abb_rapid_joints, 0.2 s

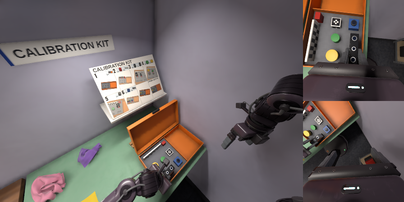R joints 23 124 -23 131 -71 26 122, 302 -412 324, 0 0 -100, 0 -100 0, 110. L joints 4 20 -60 115 -21 -63 28, 299 -116 88, 29 -48 -83, -86 -52 1, 27. Torso joints 798. Base. Head -9 39. Camera 138 -14 741, 77 -12 -63, -15 -99 0
T_ROB_R: MoveAbsJ [22.7,124.4,-22.6,131.3,-70.9,25.8,122.1], vmax, fine, tool0;
T_ROB_R: g_MoveTo 110.0;
T_ROB_L: MoveAbsJ [3.6,20.2,-60.3,114.9,-20.9,-62.6,28.4], vmax, fine, tool0;
T_ROB_L: g_MoveTo 27.4;
Set_torso [798.3];
Set_base [0.0,0.0,0.0];
Set_head [-8.6,38.9];

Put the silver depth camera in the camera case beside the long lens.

T_ROB_R: MoveAbsJ [22.6,124.4,-22.5,131.3,-70.9,25.7,122.1], vmax, fine, tool0;
T_ROB_L: MoveAbsJ [4.3,21.3,-61.8,114.8,-18.8,-61.7,28.0], vmax, fine, tool0;
T_ROB_L: g_MoveTo 0.4;
Set_base [-0.2,-0.1,0.0];
